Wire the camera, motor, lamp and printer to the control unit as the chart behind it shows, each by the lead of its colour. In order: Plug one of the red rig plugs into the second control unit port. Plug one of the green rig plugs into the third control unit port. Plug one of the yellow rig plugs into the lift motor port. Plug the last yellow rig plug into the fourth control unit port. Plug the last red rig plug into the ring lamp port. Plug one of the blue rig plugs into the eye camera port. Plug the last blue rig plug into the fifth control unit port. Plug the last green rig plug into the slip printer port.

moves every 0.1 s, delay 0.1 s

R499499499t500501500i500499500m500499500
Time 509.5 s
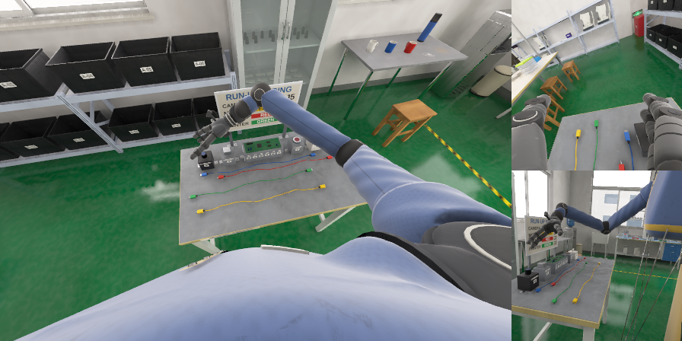C558 R432649379418546465483539590152t500408677i515590678m485590678e591632351

R498500497501499500500t500509500i500491500m500491500
R497502493503498501500t500512500i500488500m500488500
R496503490508495501500t500511499i500489499m500489499
R496504489513491502500t500508499i500490499m500490499
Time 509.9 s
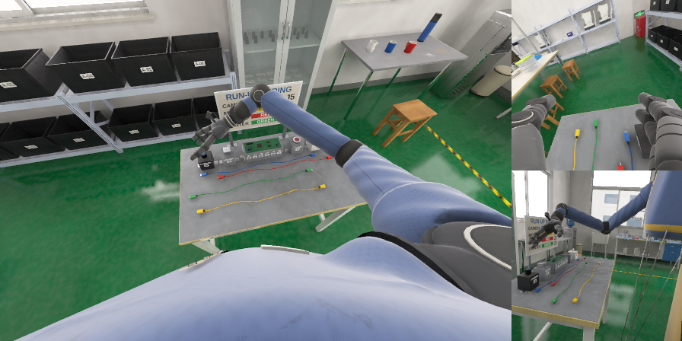C558 R432649378419546464481537591142t500417677i515581679m485581679e591632351

R496505489517488504500t500506500i500489500m500489500
R497506489521485504500t500506500i500488500m500488500
R498506489523483504500t500506500i500488500m500488500
R500507490523482505500t500507500i500488500m500488500
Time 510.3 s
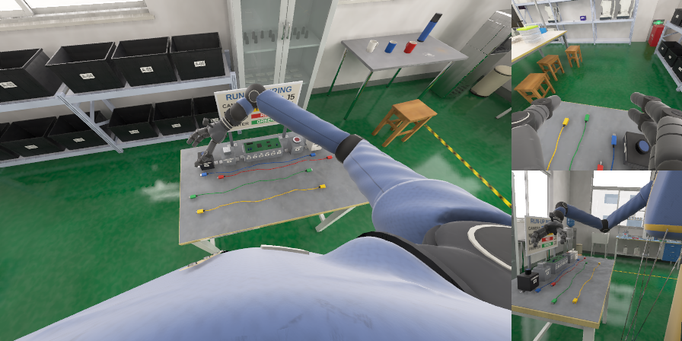C558 R431652373424552462460507591116t500427677i515566678m485566678e590628354

R502508490522481505500t500508500i500488500m500488500
R504508492522481504500t500509500i500488500m500488500
R505508493522481504500t500509500i500488500m500488500
R506508494521481504500t500509500i500488500m500488500
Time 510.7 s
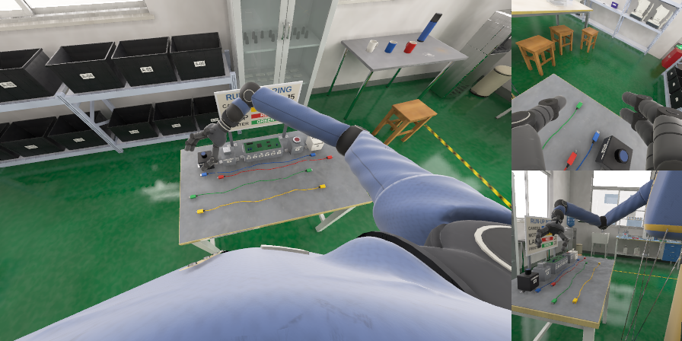C558 R432657369431560461436474572092t500437677i515551678m485551678e589621359

R506508495521480504500t500509500i500488500m500488500
R507507497521479504500t500510500i500488500m500488500e499478512
R507508497520479504500t500511500i500488500m500488500e499478512
R508507498519479504500t500512500i500488500m500488500
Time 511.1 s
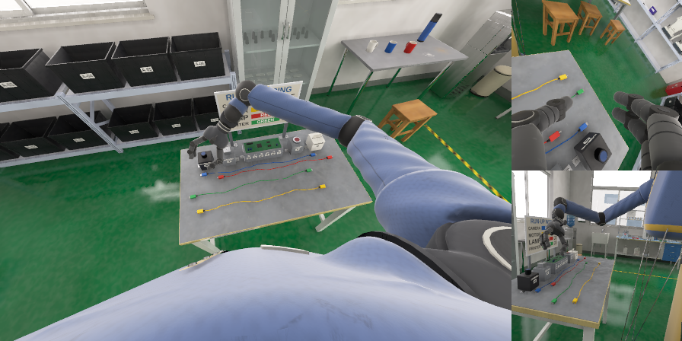C558 R436661368439569461421451537065t500449677i515537678m485537678e589614363

R508507499519478504500t500512500i500489500m500489500
R509507500519478504500t500512500i500495500m500495500
R509507500519478503500t500512500i500496500m500496500
R509506501518477503500t500512500
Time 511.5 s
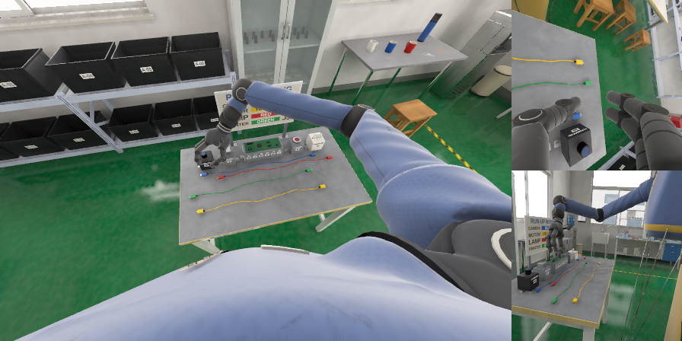C558 R440665368447576463420440493040t500464677i515526678m485526678e589606367

R508506501517477502500t500503499i500496499m500496499
R508507501517477502500t500511496i500490497m500490497
R508507501517476502500t500503499i500498499m500498499e495467513
R509506502516475502500t500511497i500494498m500494498e495459515
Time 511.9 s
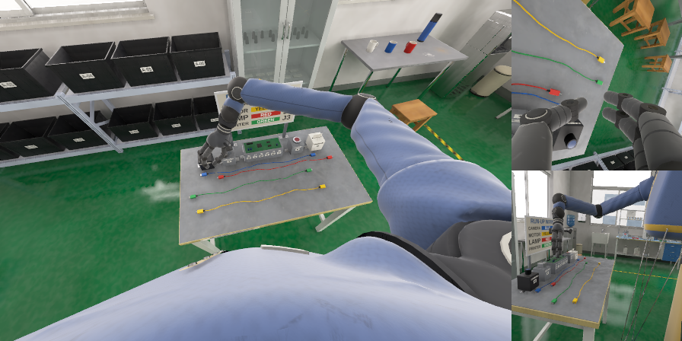C558 R445669369456583467433445450022t500475675i515519676m485519676e587598371

R509505503516475502500t500499502i500505502m500505502e493469511
R509506502515475501500t500502500i500499500m500499500e493480507
R509506502514475500500t500496503i500505502m500505502e490481507
R508505503514474500500t500497501
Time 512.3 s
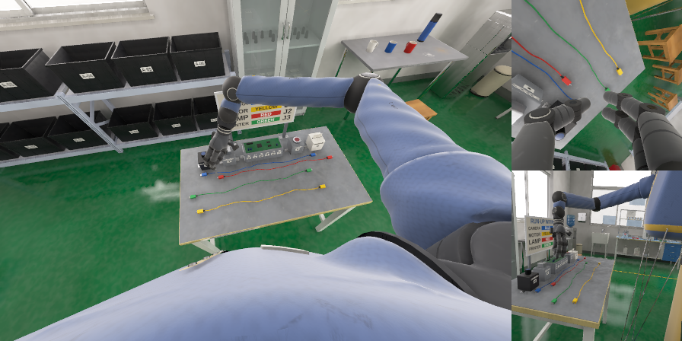C558 R450672371466590472461459417020t500478675i515520677m485520677e584584376

R508505503514474500500
R509506503513474499500t500499500
R509506503512474498500
R509505504512473498500
